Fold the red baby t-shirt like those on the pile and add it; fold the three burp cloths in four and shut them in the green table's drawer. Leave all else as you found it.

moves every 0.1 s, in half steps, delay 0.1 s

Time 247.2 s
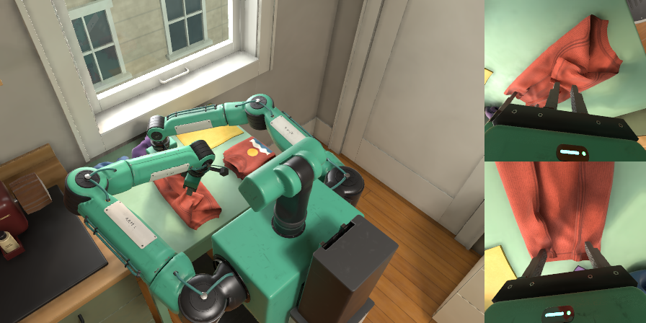C548 R428788501500600500424500435078e519714502 L457774461476597509475503403021e405692397

L499514467490526496500
L498522472493524496500
L497532482494514498500
L498542490e499518504
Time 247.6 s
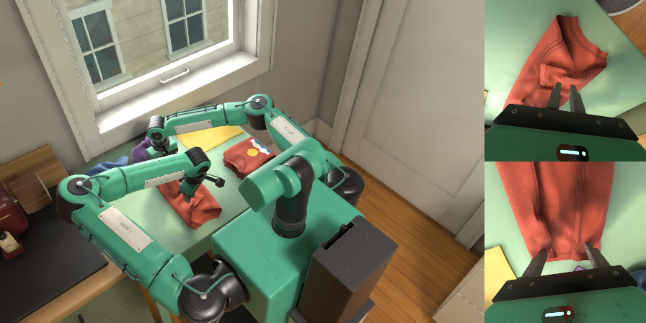C548 R428788501500600500424500435078e519714502 L457777455480598507456498410018e401695392

L501544496e502520510
L501536498
L501518498
L500504500
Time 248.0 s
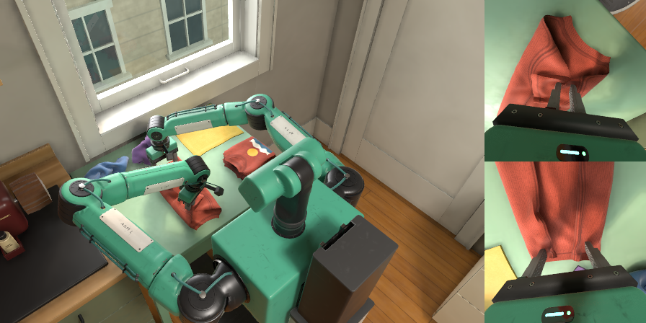C548 R428788501500600500424500435078e519714502 L456786454481598506454496411018e401699394

hold
L501500498
hold
hold
R503490500 L495478496508498497504
